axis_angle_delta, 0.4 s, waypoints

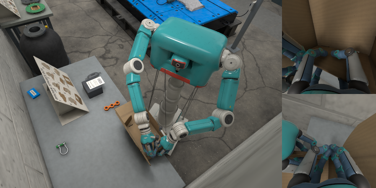R 625 121 943, 47 64 -60, 58 -74 -34, 4, tips 0 -9 124, 8 0 126, 0 8 125, 1 0 118. L 574 138 896, 44 -26 -86, -88 -29 -37, 14, tips 0 16 118, 13 0 119, 0 -12 119, -10 0 119. Base. Camera 965 198 1953, -53 -28 -80, -52 85 5

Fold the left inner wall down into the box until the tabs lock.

right position: -0.3 -0.3 -2.3; rotation: -0.12 0.99 0.06 0.7; gripper: 0.0; thumb: 0.0 0.7 -0.3; index: -1.0 0.0 -0.5; middle: 0.0 -0.7 -0.4; ring: -0.4 0.0 0.3
left position: 0.0 0.0 0.0; rotation: -0.12 0.31 -0.94 1.0; gripper: 0.1; thumb: 0.0 -0.7 -0.4; index: -2.1 0.0 -1.4; middle: 0.0 2.1 -1.5; ring: 2.0 0.0 -1.5
base: -0.1 0.0 -0.1
